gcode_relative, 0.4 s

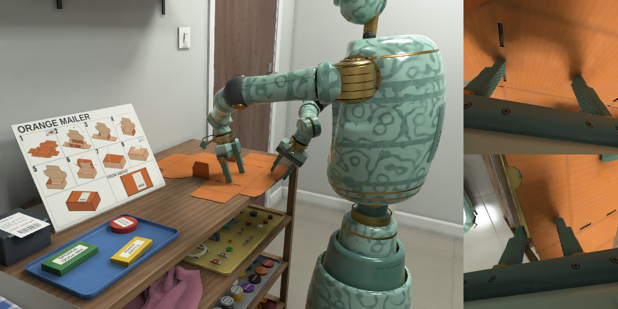R 347 -74 10, 46 -1 -89, 89 2 46, 45. L 472 49 17, -33 0 -94, 1 -100 0, 100. Base. Camera -98 1323 535, 40 -87 -30, -90 -43 3

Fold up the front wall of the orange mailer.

T1 G91 G1 X6.4 Y-0.4 Z22.3 A0.3 B-0.3 C0.0 S45.0
T2 G91 G1 X-0.5 Y0.7 Z-3.3 A0.0 B0.0 C0.0 S100.4
